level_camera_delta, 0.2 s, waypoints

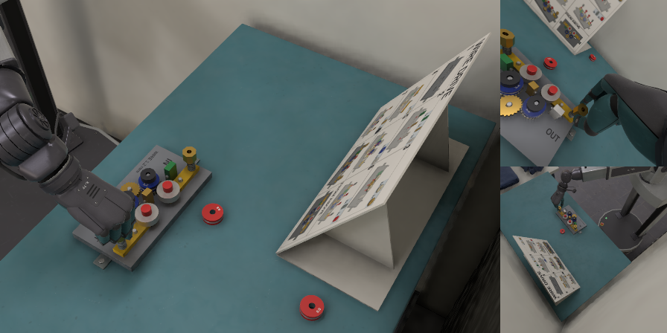R -209 815 534, -1 100 1, 93 1 -37, 3, tips 15 30 122, 16 65 123, 7 32 72, -8 28 66, -17 31 57. Base. Camera 890, 1 77 63, 100 -1 0

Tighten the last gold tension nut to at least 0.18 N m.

R500500500499552500497t502517494i503481495m500501499r500500498l500500500 B500500500
